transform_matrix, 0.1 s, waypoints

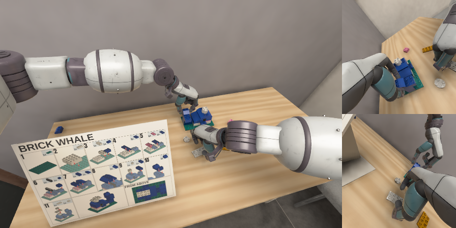R 571 -52 35, -1 0 -100, 80 60 -1, 22, tips 24 28 133, 25 88 135, 8 54 93. L 747 35 85, 1 1 -100, -47 88 0, 18, tips 21 -31 153, 23 -81 154, 9 -56 78. Base. Head 11 46. Camera 226 15 594, 68 13 -72, 19 -98 0
right matrix: -0.601 0.800 -0.005 0.571 0.800 0.601 -0.001 -0.052 0.002 -0.005 -1.000 0.035; gripper: 0.022; thumb: 0.024 0.028 0.133; index: 0.025 0.088 0.135; middle: 0.008 0.054 0.093
left matrix: -0.885 -0.466 0.006 0.747 -0.466 0.885 0.009 0.035 -0.009 0.005 -1.000 0.085; gripper: 0.018; thumb: 0.021 -0.031 0.153; index: 0.023 -0.081 0.154; middle: 0.009 -0.056 0.078
base: 0.000 0.000 0.000
head: 0.189 0.807

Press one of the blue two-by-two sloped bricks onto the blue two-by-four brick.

right matrix: -0.601 0.800 -0.006 0.570 0.800 0.601 -0.001 -0.053 0.002 -0.005 -1.000 0.035; thumb: 0.025 0.028 0.133; index: 0.025 0.088 0.136
left matrix: -0.890 -0.455 0.006 0.747 -0.455 0.890 0.008 0.035 -0.008 0.004 -1.000 0.084; gripper: 0.020; thumb: 0.021 -0.029 0.153; index: 0.023 -0.084 0.154
head: 0.186 0.808
